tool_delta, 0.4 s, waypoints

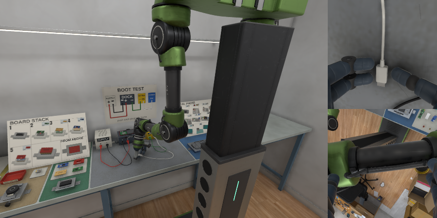R 550 -38 951, -27 91 -32, 61 42 67, 126, tips 0 -75 146, 12 74 147, -12 74 147. L -141 668 857, 8 97 21, -35 23 -91, 22, tips 0 20 129, 12 -19 131, -12 -19 131. Base. Camera 1525, 1 35 94, 100 -2 0

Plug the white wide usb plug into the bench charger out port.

Ri500500500m500500500 L500501502500500500489t500494500i500507500m500507500 B500500500
